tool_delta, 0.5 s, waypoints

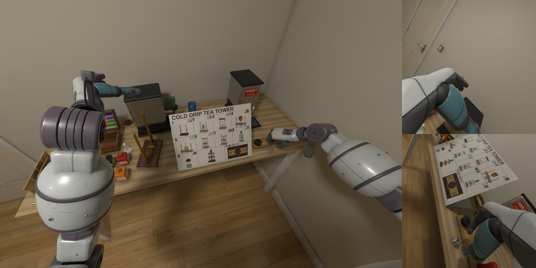R 414 654 544, 13 94 30, -83 -6 56, 15, tips 21 34 153, 23 83 155, 9 55 93. L -273 249 454, 32 34 89, 92 11 -37, 119, tips 21 13 152, 30 -130 154, 6 -130 154. Base. Camera 719, 0 73 69, 100 0 0

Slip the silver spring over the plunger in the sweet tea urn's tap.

R515497539500500500501t499499499i500501500m500500500 L500500500 B500500500
